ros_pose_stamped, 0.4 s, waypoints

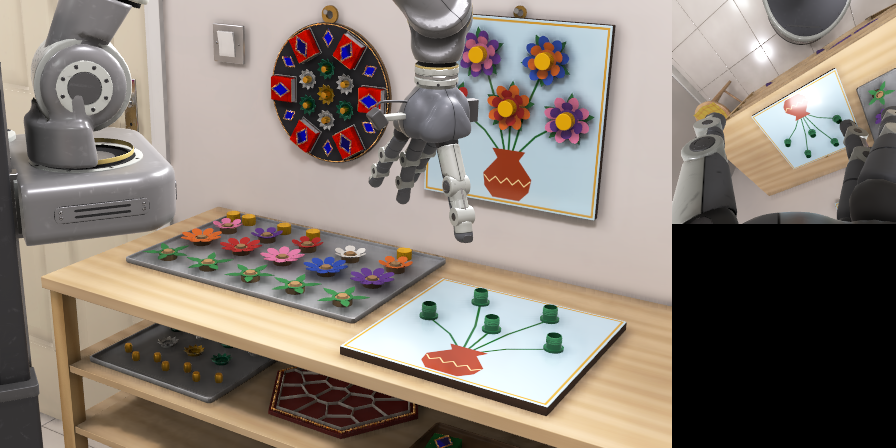R 515 -124 1098, 0 0 -100, 0 100 0, 152, tips 0 -93 176, 30 123 158, 0 90 178, -30 123 158. Base. Camera -125 -1305 1527, 37 87 -32, 92 -38 1
pose: {position: {x: 0.5152, y: -0.1240, z: 1.0976}, orientation: {x: 0.000, y: 1.000, z: 0.000, w: 0.000}}
gripper: {position: 0.1523}
thumb: {thumb_x: 0.0000, thumb_y: -0.0929, thumb_z: 0.1758}
index: {index_x: 0.0303, index_y: 0.1233, index_z: 0.1580}
middle: {middle_x: 0.0000, middle_y: 0.0901, middle_z: 0.1782}
ring: {ring_x: -0.0303, ring_y: 0.1233, ring_z: 0.1580}
base: {forward: 0.0000, left: 0.0000, turn_left: 0.000}

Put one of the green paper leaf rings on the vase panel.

pose: {position: {x: 0.5152, y: -0.1239, z: 1.0975}, orientation: {x: 0.000, y: 1.000, z: 0.000, w: 0.000}}
thumb: {thumb_x: 0.0000, thumb_y: -0.0923, thumb_z: 0.1761}
index: {index_x: 0.0303, index_y: 0.1243, index_z: 0.1572}
ring: {ring_x: -0.0303, ring_y: 0.1243, ring_z: 0.1572}
base: {forward: 0.0035, left: 0.0000, turn_left: 0.026}
